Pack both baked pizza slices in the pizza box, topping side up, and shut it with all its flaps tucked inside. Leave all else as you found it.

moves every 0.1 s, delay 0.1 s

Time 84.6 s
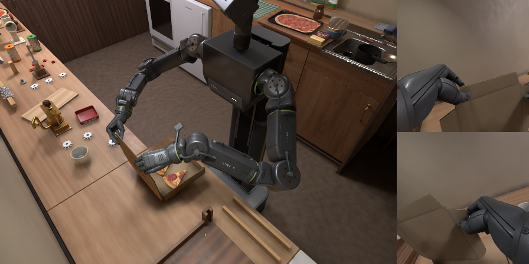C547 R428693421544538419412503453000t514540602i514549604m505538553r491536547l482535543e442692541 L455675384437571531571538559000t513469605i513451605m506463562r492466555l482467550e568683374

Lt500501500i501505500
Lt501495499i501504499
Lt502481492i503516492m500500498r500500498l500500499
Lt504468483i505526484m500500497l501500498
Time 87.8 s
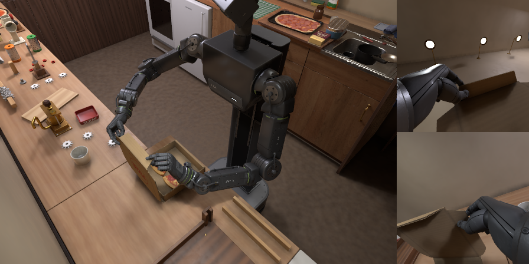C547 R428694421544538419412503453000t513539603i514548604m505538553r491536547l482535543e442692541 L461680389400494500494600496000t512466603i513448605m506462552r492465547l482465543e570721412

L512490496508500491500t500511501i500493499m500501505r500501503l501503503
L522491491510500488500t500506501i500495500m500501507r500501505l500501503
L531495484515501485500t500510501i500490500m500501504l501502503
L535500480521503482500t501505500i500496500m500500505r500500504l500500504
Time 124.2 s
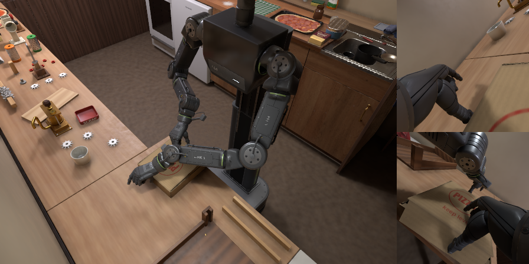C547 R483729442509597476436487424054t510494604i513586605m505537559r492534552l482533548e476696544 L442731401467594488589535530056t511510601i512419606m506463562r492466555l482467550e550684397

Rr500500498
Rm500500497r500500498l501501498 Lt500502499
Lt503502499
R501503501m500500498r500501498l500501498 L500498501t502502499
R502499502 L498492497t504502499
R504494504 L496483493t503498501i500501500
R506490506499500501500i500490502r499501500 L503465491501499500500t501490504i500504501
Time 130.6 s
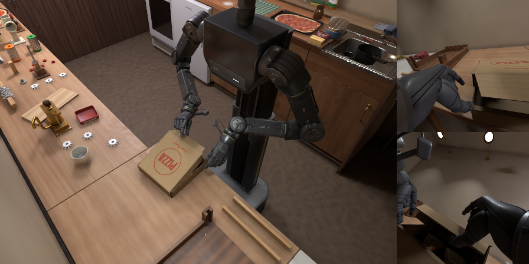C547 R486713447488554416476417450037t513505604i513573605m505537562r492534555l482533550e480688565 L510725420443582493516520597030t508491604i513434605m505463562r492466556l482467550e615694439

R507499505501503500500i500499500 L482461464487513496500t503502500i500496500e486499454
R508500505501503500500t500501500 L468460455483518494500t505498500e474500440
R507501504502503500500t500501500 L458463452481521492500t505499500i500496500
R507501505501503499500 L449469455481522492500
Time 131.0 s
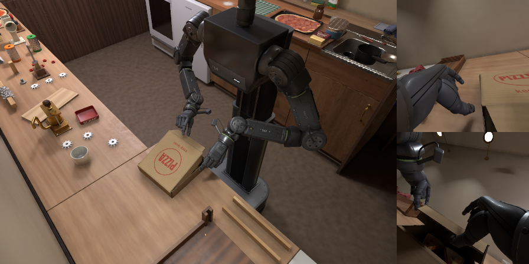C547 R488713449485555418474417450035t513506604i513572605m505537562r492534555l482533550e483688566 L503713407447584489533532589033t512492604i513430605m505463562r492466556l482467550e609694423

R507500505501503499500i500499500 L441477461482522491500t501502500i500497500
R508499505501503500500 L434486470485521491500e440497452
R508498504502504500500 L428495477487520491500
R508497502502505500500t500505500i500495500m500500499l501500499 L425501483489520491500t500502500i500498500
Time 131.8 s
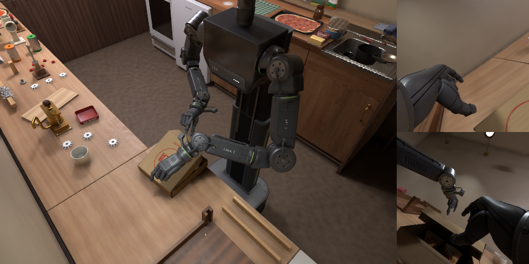C547 R492711450477559422467420449029t513510604i513568605m505537562r492534555l482533550e494689568 L460711391459590485573542554040t512496604i513425605m505463562r492466556l482467550e570691400

R504492496503506499500t500499500i500501500 L444530504494515491500t500502500i500498500e446487497
R504492496503506499500 L459540511496513492500t500504500i500496500
R504492496503507499500t501501500i500499500 L472546516497511493500t500502500i500498500
R504492496503507499500t500501500 L485543519498508495500t500503500i500497500
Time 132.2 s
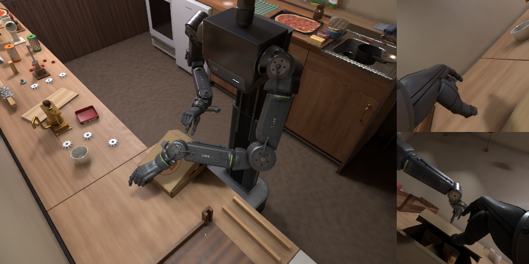C547 R493709449473561426464422449030t513509604i513569605m505537563r492534555l482533550e499690567 L445720392465593486583538541044t512500604i513421605m505463562r492466556l482467550e557688399

R504492495503506499500 L494536520499506496500
R503492495502506499500 L502523519
R503493496502505499500 L507512516
hold
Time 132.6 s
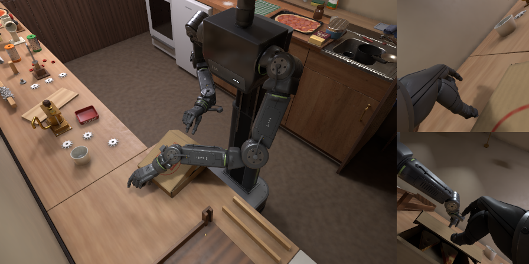C547 R493706447469564430459424450029t513510604i513568605m505537563r492534555l482533550e507692565 L443731398468594487587534535048t512502604i513419605m505463562r492466556l482467550e553690404

R502497499
hold
hold
hold
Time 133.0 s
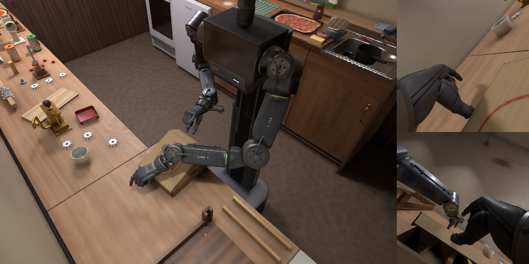C547 R494706447468565431458425449029t513510604i513568605m505537563r492534555l482533550e508693564 L444731399468594487587534535047t512501604i513419605m505463562r492466556l482467550e553690404

Lt501501500
hold
L502499502
R502499501
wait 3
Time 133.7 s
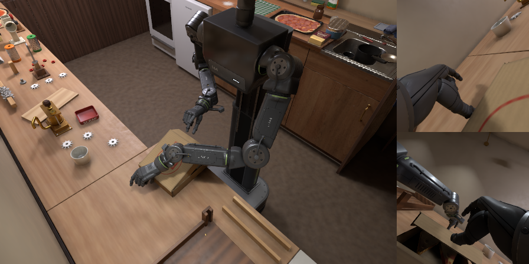C547 R494706447468565431458425449029t513510604i513568605m505537563r492534555l482533550e508693564 L445731400468594487587534535048t513502605i513419605m505463562r492466556l482467550e554691404

hold
R497503498
R493506496500499500500
R491510493
R490512492500498500500
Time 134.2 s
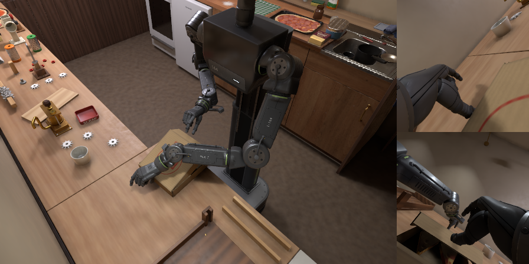C547 R493707446468565431458425449029t513510604i513568605m505537563r492534555l482533550e507693563 L445731400468594487587534535048t513502605i513419605m505463562r492466556l482467550e554691404

R490514491
R491514491
R491513491 L501499501
R491511491
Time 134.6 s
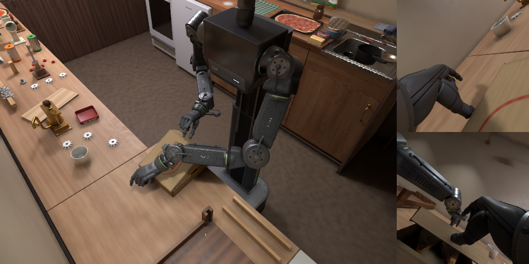C547 R490711443469565430459425449030t513510604i513568605m505537563r492534555l482533550e505695560 L445731400468594487587534535048t513502605i513419605m505463562r492466556l482467550e554691404

R491509491 L502499502t500501500
R491506490
R492505490
R492504491t499503500 L502500502t501503499
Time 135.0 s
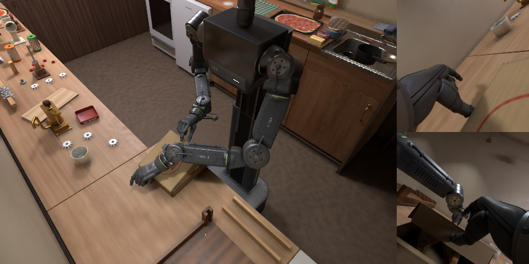C547 R487714441469565430459425449031t513508604i513568605m505537563r492534555l482533550e504697557 L445731400468594487587534535045t511499605i513419605m505463562r492466556l482467550e554691404

R493502491 L503500503t502505499
R493501492
R495501494t499505500 Lt503508498
Rt499506500 Lt504510498
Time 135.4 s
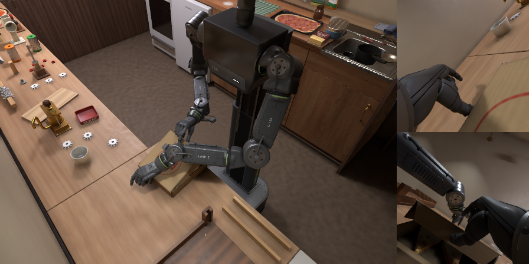C547 R485715438470565430458425448032t513508604i513568605m505537563r492534555l482533550e503697556 L445731400468594487587534535042t510496605i513419605m505463562r492466556l482467550e554691404

Lt505511498
Rt499506500 Lt504510498
Rt499506500 Lt504509498
hold
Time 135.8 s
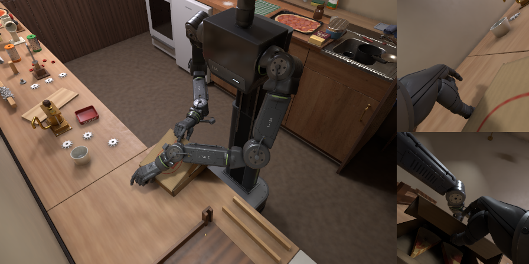C547 R484715438469565430459425448030t513510604i513568605m505537563r492534555l482533550e503698555 L445731401468594487587534535048t513502604i513419605m505463562r492466556l482467550e554691404

Rt499505500 Lt504506499
hold
hold
Rt499504500 Lt503503499
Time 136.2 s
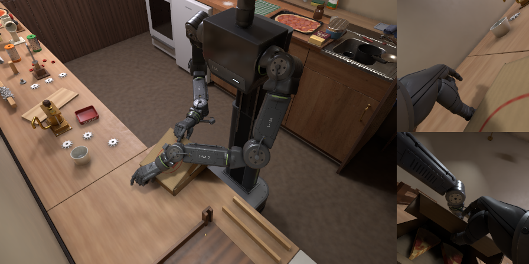C547 R484715438469565430459425448029t513511605i513568605m505537563r492534555l482533550e503698555 L445731401468594487587534535051t515505604i513419605m505463562r492466556l482467550e554691404

Rt499502500i500498500 L501499501t502502499
R501499501501500500500t500506500i500494500m500500499 Lt502501499
R503499502503500499500t501513498i501487498m500500497r500500498l500500498 Lt501501499
R504499503504500498500t502524495i502478495 Lt501501499
R505499504505500498500t502526493i502479494m500500497 Lt501500500
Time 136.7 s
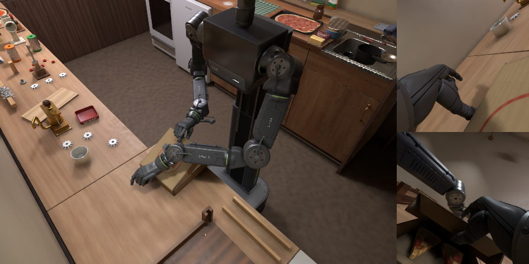C547 R484715438470566432458426447021t513514604i513559604m505537561r492534555l482533549e503698555 L445731401468594487587534535050t516504603i513419605m505463562r492466556l482467550e554691404

R505500505506500498500t502523493i502485495m500500497r500500498l501500498 Lt501499500
R505500506506500497500t501513496i501495499r500500498 Lt497498501
R505500506506500497500t501508498i501495499m500500497r500500498l501500498
R506500506506500497500t500506500i500495500r500500498l500500498 Lt496499501
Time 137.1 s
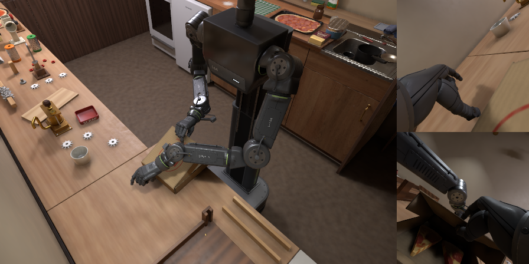C547 R486715439472571436456431443000t513530601i515547601m505537558r492534553l483533547e503697556 L445731401468594487587534535049t515503604i513419605m505463562r492466556l482467550e554691404

R506501505506500497500t500504500i499497500m500500497r500500498l500500498
R506504505506500498500t500503500i499499500r500500498l500500498
R506508505t501500500i499501501m500500498r500500498
R506512506t501499500i500503501m500501499r500501498l500501499
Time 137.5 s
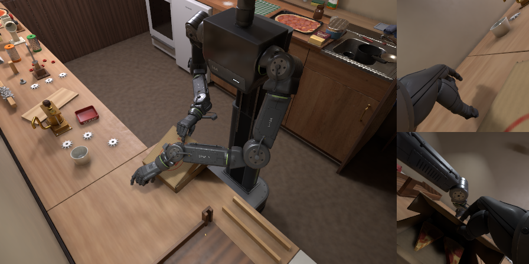C547 R487716441473575440454435439000t513529603i514547603m505537555r492534550l482533545e502697557 L445731401468594487587534535048t513502604i513419605m505463562r492466556l482467550e554691404

R506514506t501498500i500503501m500501500
R505515505m500500502r500501500l500501501
R504515504t499500500i500501500m500499503r500500502l500500502
R504515503i499501500m500499504r500500503l500499503
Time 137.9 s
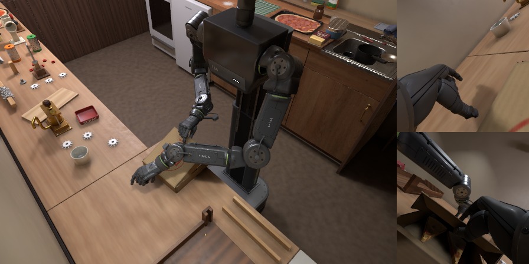C547 R489720443474577441454436438009t513523604i513553604m505537555r492535549l482534545e504696558 L445731401468594487587534535048t513502604i513419605m505463562r492466556l482467550e554691404

R503513503t499501500
R503511503m500500503r500500502l500499502
Rt500504499i500496500
Rt500507499i501493499m500501500
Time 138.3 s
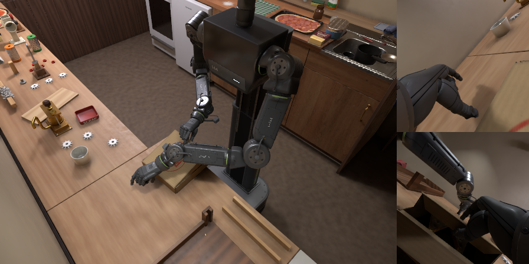C547 R490724444474577441454436438013t512521605i512557605m505536559r492535552l482533547e506696558 L445731401468594487587534535048t513502604i513419605m505463562r492466556l482467550e554691404

Rt501508498i502491498m500500498r500500498l500501498
Rt500507499i501493499l501501498
Rt500505499i501495499m500500498
hold
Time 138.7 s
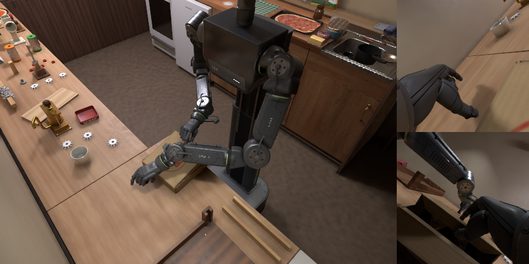C547 R490725444474577441454437438011t513522605i513555605m505536557r492535551l482534546e506696558 L445731401468594487587534535048t513502604i513419605m505463562r492466556l482467550e554691404

R501500501501500499500t500503499i500498499
R500500501504500498500t500501500i500499500m500500501
R500500500509500496500t500499500i500501500
R500499500514500494500t500499500i500501500
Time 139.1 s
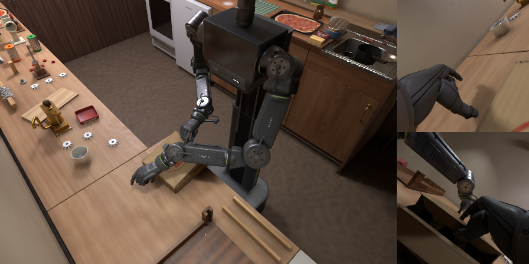C547 R490725444474578443453438436013t513521605i513556605m505537557r492535550l483534546e505696558 L445731401468594487587534535048t513502604i513419605m505463562r492466556l482467550e554691404

R501500500517500492500t500501500i500499500
R503500501518500491500t500501500i500499500
R503500502518499491500t500499500i500501500
R504500502517499492500t500496499i500505500m500500502r500500502l500500501
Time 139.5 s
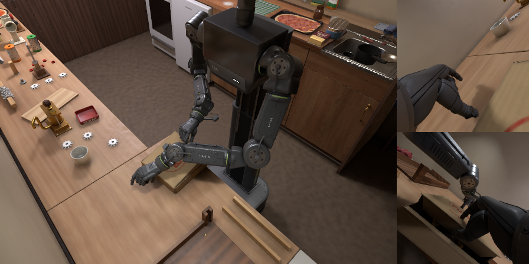C547 R490725444481588457449454428017t513517605i513559605m505537558r492535550l483534546e501698555 L445731401468594487587534535048t513502604i513419605m505463562r492466556l482467550e554691404

R504500503516499493500t500500499i500502500
R504500503513499495500t500495499i500507500m500500503r500499503l500499502
R503500503510499496500t500498500i500504500m500500503l500499502
R503500503507500497500t500494500i500509499l500499502
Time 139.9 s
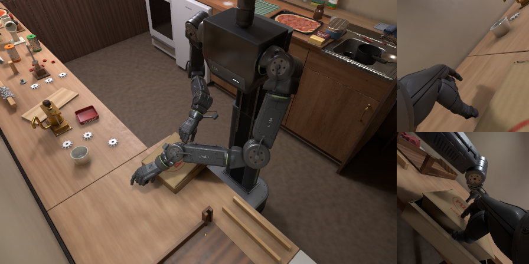C547 R491725446488595472447470421024t513514604i512565605m505537560r492534553l482533547e499699551 L445731401468594487587534535048t513502604i513419605m505463562r492466556l482467550e554691404

R503501503t500498500i500505499r500500502
R503502503t500494500i501509499m500500501l500500502
R503503503t500497500i500502500
R502505503t500495500i500501501
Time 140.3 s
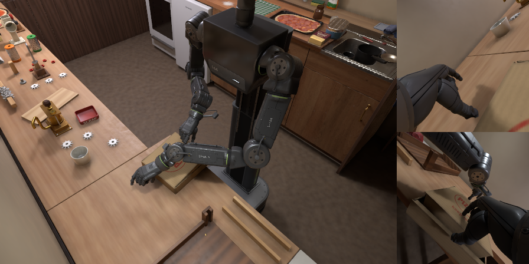C547 R492726447489597477446475420032t512510604i513573604m505536562r492534555l482533549e499700550 L445731401468594487587534535048t513502604i513419605m505463562r492466556l482467550e554691404

R502507503498500501500
R501510502497500501500
R501511502497500501500
R501511501497500501500i500498500
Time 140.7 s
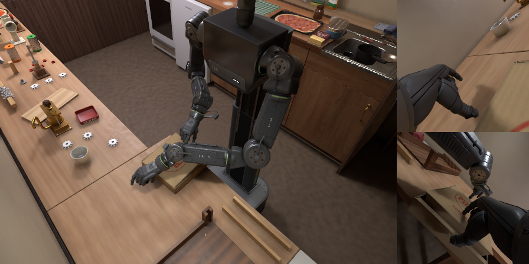C547 R492728447489596475446473420036t512506604i513574605m505536562r492534555l482533550e499699552 L445731401468594487587534535048t513502604i513419605m505463562r492466556l482467550e554691404

R501510501497500501500
R501507501
R501504501499500501500
hold
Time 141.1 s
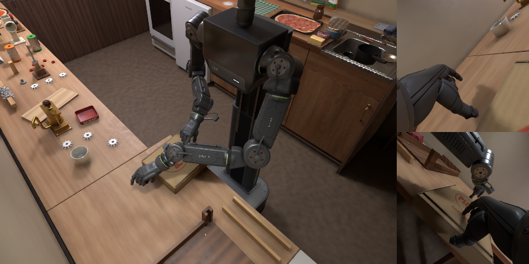C547 R492731447488595472447470421036t512506604i513573605m505536562r492534555l482533550e500699553 L445731401468594487587534535048t513502604i513419605m505463562r492466556l482467550e554691404

hold
hold
R500501500500500500500 L500490499
R500502500499500500500t500506500i500493500m500500499l500500499 L500479497
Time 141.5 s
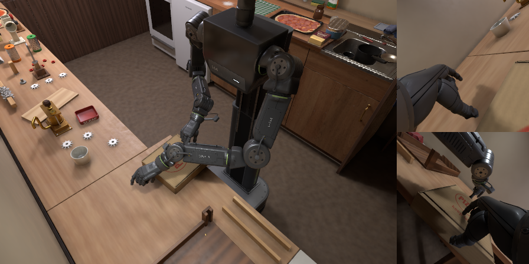C547 R492731447487595472447469421036t512506604i513573605m505536562r492534555l482533550e500699553 L445731401468594487587534535048t513502604i513419605m505463562r492466556l482467550e554691404

R499502499t501515499i501484499m500500498r499500498l500500498 L500468495
R499502498498500501500t501519498i501481498m500500497l501500498 L503462493e502488483
R497501496498501501500t500498500i500501500m500500501r500500501l500500501 L518460493500498503500e517492482
R496501493499502501500t500494500 L536461493499495506500e535498484
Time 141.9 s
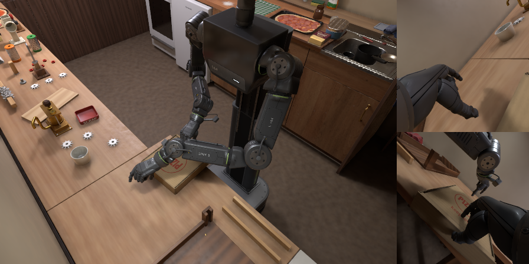C547 R491731447487594470447468422021t513516604i513562605m505536560r491534554l482533549e500698553 L446720399468594487587535536048t513502604i513419605m505463562r492466556l482467550e555688400

R494501490500503500500t499491501i499510501 L553465492499492509500
R493500488500504500500t500496500 L564467492499491510500
R492499488500504500500i500501500 L570469493498491511500
R492500488500504500500t500502500e499505484 L572470494498490511500
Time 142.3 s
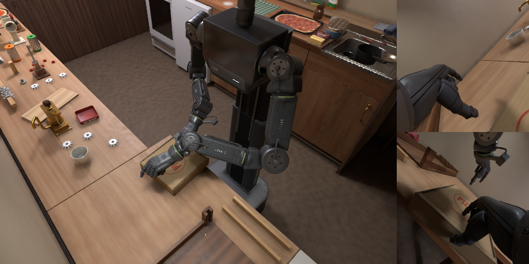C547 R489732443485594470444467424034t513507605i512572606m505537562r492534556l482533550e501700549 L464709396460590482579544542048t513502604i513419605m505463562r492466556l482467550e573689397

R492500488500504500500t501511499i501490499m500500499r500500499l501500499e498505484 L573472496498490511500
R491499488500504500500t501519498i501483498m500500497r500500497l501500498 L574474498498490511500t500502500i500498500
R491499487500504500500t501519497i501483498 L575479503498491511500e576481507
R491500488500504500500t500514498i501487498m500500497l501500498 L574483508498492510500
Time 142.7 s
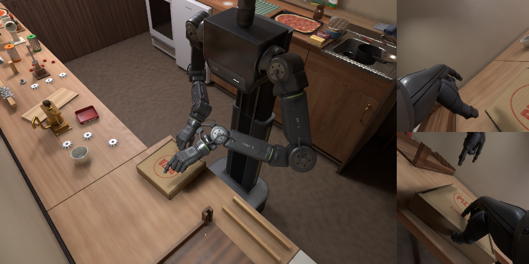C547 R487732440484594471441467426023t513515604i513565605m505537561r492534554l482533549e501701546 L483702395453585477570552549050t512503604i513418605m505463562r492466556l482467550e591688398

R492500488500504500500i501494499m500500497r500500498l500500498 L569487512498494509500t500501500i500499500
R493500490t500504500i500498500r500500498 L561491513498495507500t500501500
R495500494500502500500t500501501i500500501m500500497r500500498l500500498 L542494510498497505500
Ri500501501r500501498l500501498 L523497507
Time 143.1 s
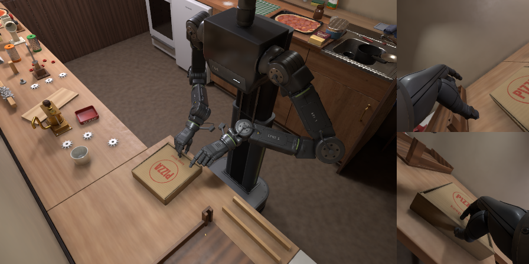C547 R484731436483594472439467428011t513523604i513557604m505537557r492534551l482533547e501703540 L506698398447580471561560552052t512505604i513417605m505463562r492466556l482467550e616678402

R498501499m500500499l500501499
Rm500500502r499501500l500501501
Ri499500500m500500503r499500502l500500502
Rm500500503
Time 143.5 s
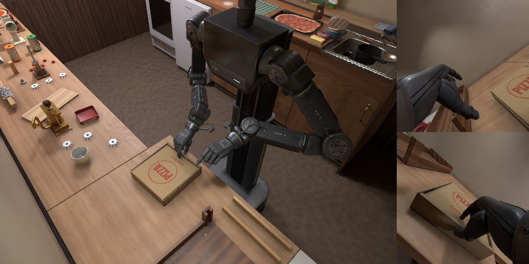C547 R484731435483594471438467429011t513523604i513557605m505537557r492534551l482534546e501703540 L508697399446579471560561552052t512505604i513417605m505463562r492466556l482467550e619676403

Ri499501500m500500502r500500502l500499502
Rt500500501m500500502
Rt500499500r500500502
L499499501
Rt500501500m500500501
Rt500488500i500511501
Rl500500501
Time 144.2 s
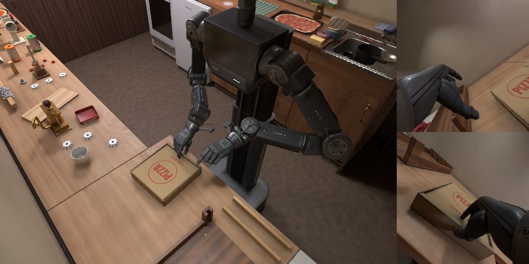C547 R484732435483594471438467428014t513521605i513559605m505536561r491534554l482533548e501703540 L508697399446579471560561552052t512505604i513417605m505463562r492466556l482467550e619676403

hold
Rt500499500i500499500m500500502r500500501
R500499501t500497500i500502500l501500501
L500500501
hold
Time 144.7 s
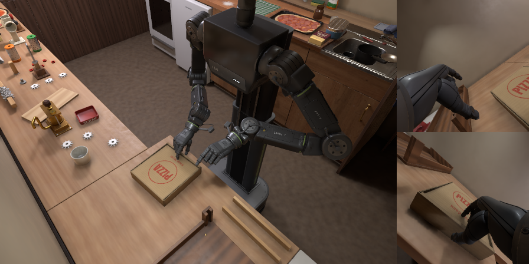C547 R484732435483594472438467428029t512510605i513568606m505536562r491534555l482533550e501703540 L508697399446579471560561552052t512505604i513417605m505463562r492466556l482467550e619676403

hold
R499500501 L500500501
hold
R499501501499501500500
L501500501
R500500501
R500500501500500500500
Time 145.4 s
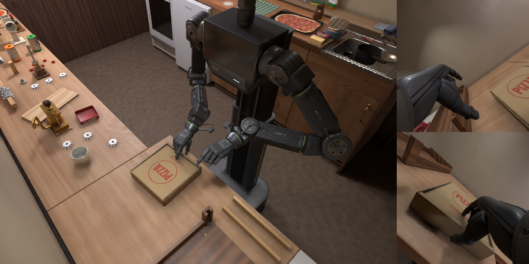C547 R483732435483594471438467429031t512509605i513569606m505536563r491534555l482533550e502703540 L508697399446579471560561552052t512505604i513417605m505463562r492466556l482467550e619676403

L500500501
hold
hold
hold
R500499501
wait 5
R499500501
hold
hold
R500490503
R501481505
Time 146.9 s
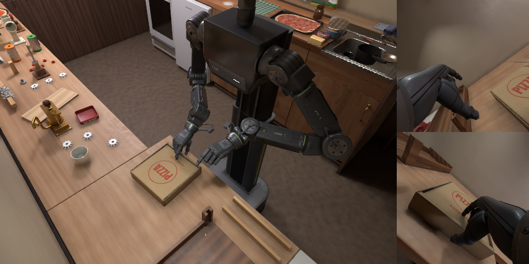C547 R483732435483594471438467429031t512509605i513569606m505536563r491534555l482533550e501703540 L508698399446579471560561552052t512505604i513417605m505463562r492466556l482467550e619676403

R500471507
R496466509499500500500t500498500i500502500
R485465512496499501500
R472467515493498502500t500498500i500503500
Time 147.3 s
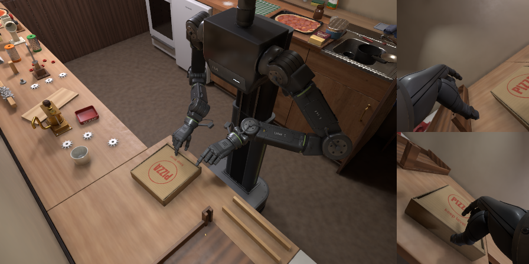C547 R483723437483594471438467429032t512508605i513570606m505536563r491534555l482533550e500703542 L508698399446579471560561552052t512505604i513417605m505463562r492466556l482467550e619676403

R459470518490498503500t500497500i500503500e465487527
R451473519489497504500t500497500i500503500
R446476520488497505500t500495500i500504500
R445477521488497505500t500497500
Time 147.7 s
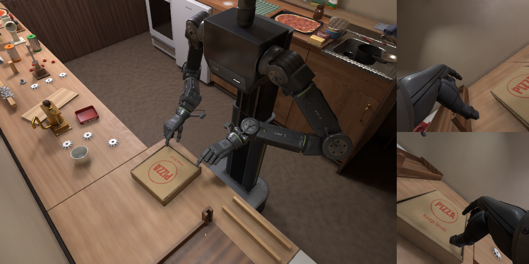C547 R470714442481590461441458431037t512505605i513574606m505536563r491534555l482533550e488698550 L508698399446579471560561552052t512505604i513417605m505463562r492466556l482467550e619676403

R445477521488497505500t500495500i500505500
R445477521488497504500
R449478519488497504500t500496500i500504500
R454481517490498504500
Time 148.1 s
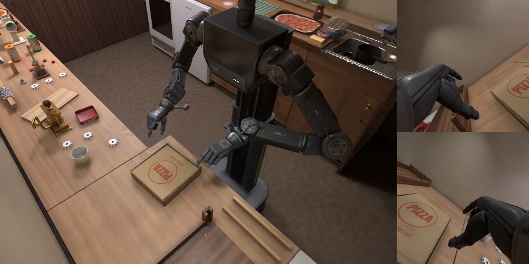C547 R453707447479584450445447435045t512500605i513579606m505536563r491534555l482533550e477689561 L508698399446579471560561552052t512505604i513417605m505463562r492466556l482467550e619676403

R469486512493499503500
R483492507
R494496503498500501500
hold
